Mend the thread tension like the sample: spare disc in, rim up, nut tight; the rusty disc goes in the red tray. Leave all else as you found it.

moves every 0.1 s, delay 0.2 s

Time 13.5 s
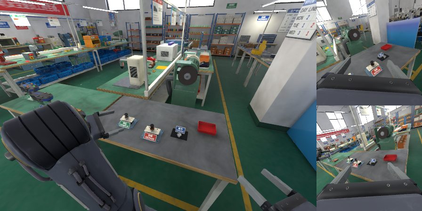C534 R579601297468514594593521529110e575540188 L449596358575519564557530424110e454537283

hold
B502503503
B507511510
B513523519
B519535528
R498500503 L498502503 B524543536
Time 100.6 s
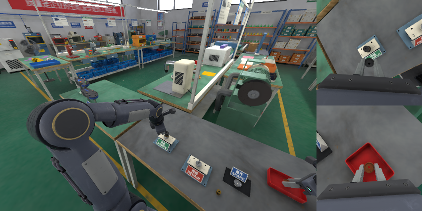C534 R658660313486591540594500533031e617569241 L506626367521593531527525407024e451539291

R500503499
hold
hold
hold
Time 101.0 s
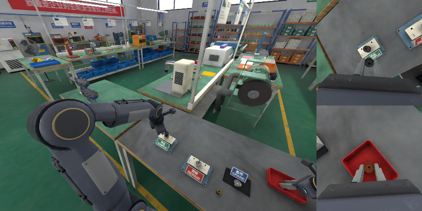C534 R658662313486591540594500533036e618570242 L506626367521593531527525407024e451539291

hold
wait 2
R499494500
R499487500
R497475499
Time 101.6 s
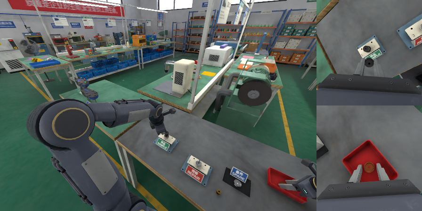C534 R658662313486591540594500533043e618570242 L506626367521593531527525407024e451539291

R493466499500499500500
R478465498500498500500
R462470497500497500500
R450482496500495500500
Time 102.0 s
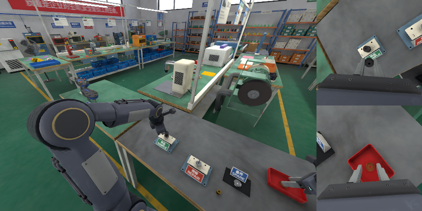C534 R656651313486591540594500534043e613562239 L506626367521593531527525407024e451539291

R444491495500494501500e481478484
R442497495501494501500
R443499495501495500500
R442501496500495500500
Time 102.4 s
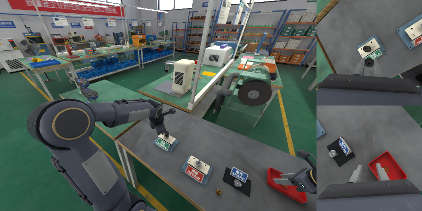C534 R632645311482590539591500541043e604552232 L506626367521593531527525407024e451539291

R443503496500495501500
R452506496500496501500
R461509496500497501500
R474510497
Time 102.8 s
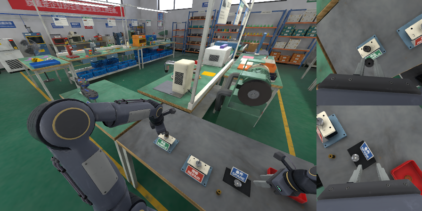C534 R611646310480590538588500547043e597547228 L506626367521593531527525407024e451539291

R485508498501499500500
R493504499
R497501499
hold
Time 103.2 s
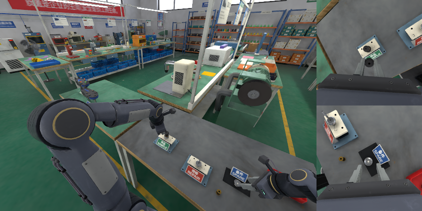C534 R601650309479590539587500549043e596546229 L506626367521593531527525407024e451539291

hold
R499504501
R499509503
R497515505
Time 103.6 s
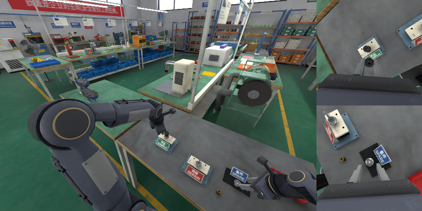C534 R601650309479590539587500549043e597546229 L506626367521593531527525407024e451539291

R496517507
R496515506
R497510504500500500500
R498506502
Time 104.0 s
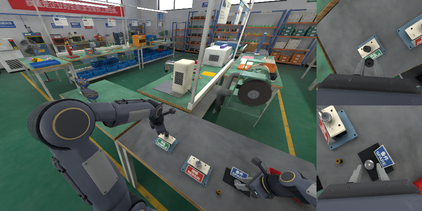C534 R599657312478590538587500549043e599549235 L506626367521593531527525407024e451539291

R499503501500500500482
R500501500
hold
hold
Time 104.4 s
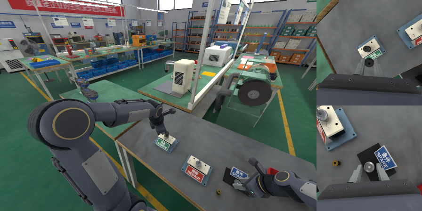C534 R599659313478590538587500549036e600550236 L506626367521593531527525407024e451539291

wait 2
R499498499
R499493499
R499485499
R497471501500498500500
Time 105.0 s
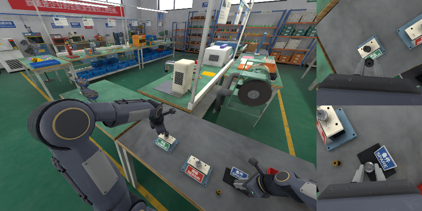C534 R599658312478590538587500549031e599550236 L506626367521593531527525407024e451539291

R493459503500495500500
R481455508499491500500
R468458513499488500500
R455471519500486499500e491497506
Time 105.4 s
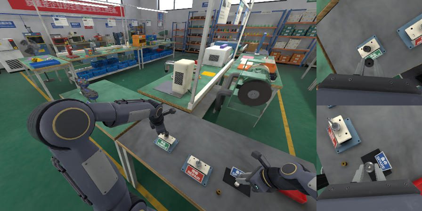C534 R593641315475590535582500557031e593545231 L506626367521593531527525407024e451539291

R447487522500485500500
R443496525500485501500
R441499525500485501500
R447501522501488500500
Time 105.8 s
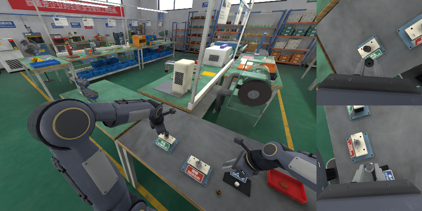C534 R574635324469590530570500571031e589545237 L506626367521593531527525407024e451539291

R456502518501492500500
R472506511501496501500
R487509505501498501500
R496506501
